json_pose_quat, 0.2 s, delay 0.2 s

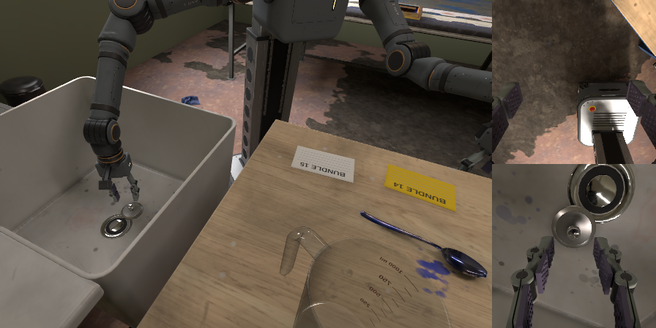R 269 -643 82, 4 -1 -100, -26 -96 0, 44. L 641 216 244, 0 0 -100, 0 -100 0, 106. Camera 883 -523 717, -67 29 -68, 36 93 5
{"right": {"position": [0.269, -0.643, 0.082], "rotation": [0.002, 0.991, -0.133, 0.018], "gripper": 0.044}, "left": {"position": [0.641, 0.216, 0.244], "rotation": [0.001, -1.000, 0.000, 0.000], "gripper": 0.106}}

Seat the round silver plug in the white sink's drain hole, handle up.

{"right": {"position": [0.269, -0.643, 0.077], "rotation": [0.001, 0.991, -0.133, 0.018]}, "left": {"position": [0.640, 0.216, 0.239], "rotation": [0.001, -1.000, 0.000, 0.001]}}
